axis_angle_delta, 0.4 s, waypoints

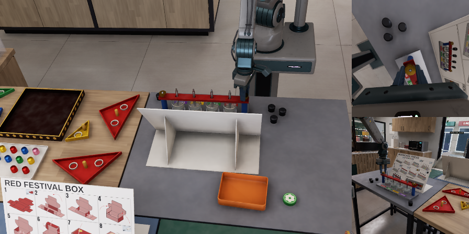R 454 -67 120, 0 0 -100, 96 -28 0, 27. Base. Camera 1676 6 1202, -69 -21 -69, -19 98 -10

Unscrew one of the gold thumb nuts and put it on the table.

position: 0.0 0.0 0.0; rotation: 0.01 -0.02 1.00 42.7; gripper: 0.0
base: 0.0 0.0 0.0
